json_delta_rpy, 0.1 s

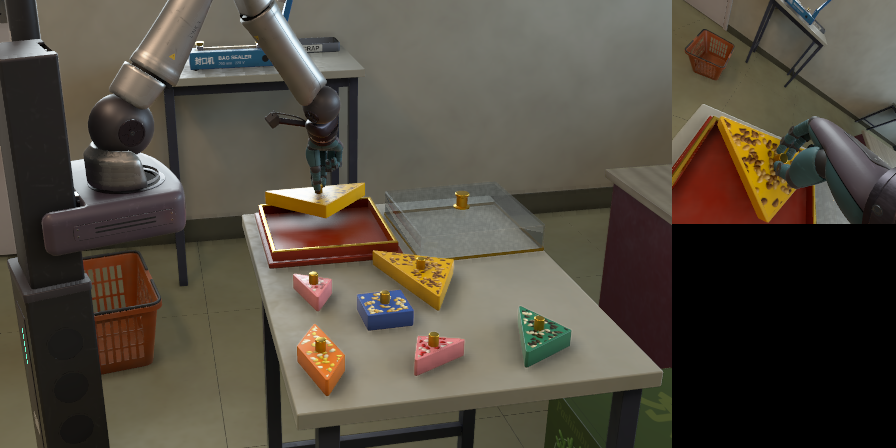R 506 105 93, -1 -3 -100, 48 87 -3, 9, tips 15 37 124, 22 62 123, 3 62 122, -10 40 66, -22 39 60. Base. Camera -332 -1574 792, 43 82 -39, 88 -47 0

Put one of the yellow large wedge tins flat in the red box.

{"arm": {"position": {"x": -0.1, "y": 0.0, "z": -1.0}, "rotation": {"roll": 0.2, "pitch": 0.5, "yaw": -0.5}, "grip": 0.00}}
